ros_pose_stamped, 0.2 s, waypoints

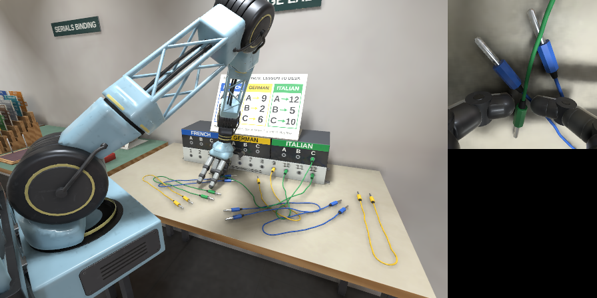R 649 202 6, -13 9 -99, -96 -26 10, 16, tips 0 -21 158, 30 125 157, 0 19 160, -30 124 157. Base. Camera 5 -466 501, 66 66 -36, 70 -72 -2
pose: {position: {x: 0.6485, y: 0.2017, z: 0.0065}, orientation: {x: 0.791, y: -0.606, z: -0.077, w: 0.004}}
gripper: {position: 0.0163}
thumb: {thumb_x: 0.0000, thumb_y: -0.0206, thumb_z: 0.1575}
index: {index_x: 0.0303, index_y: 0.1252, index_z: 0.1566}
middle: {middle_x: 0.0000, middle_y: 0.0190, middle_z: 0.1601}
ring: {ring_x: -0.0303, ring_y: 0.1240, ring_z: 0.1573}
base: {forward: 0.0000, left: 0.0000, turn_left: 0.000}

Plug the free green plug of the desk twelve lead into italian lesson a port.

pose: {position: {x: 0.6486, y: 0.2018, z: 0.0066}, orientation: {x: 0.791, y: -0.607, z: -0.076, w: 0.003}}
gripper: {position: 0.0162}
thumb: {thumb_x: 0.0000, thumb_y: -0.0213, thumb_z: 0.1577}
index: {index_x: 0.0303, index_y: 0.1252, index_z: 0.1567}
middle: {middle_x: 0.0000, middle_y: 0.0180, middle_z: 0.1601}
ring: {ring_x: -0.0303, ring_y: 0.1239, ring_z: 0.1574}
base: {forward: 0.0001, left: 0.0000, turn_left: 0.000}
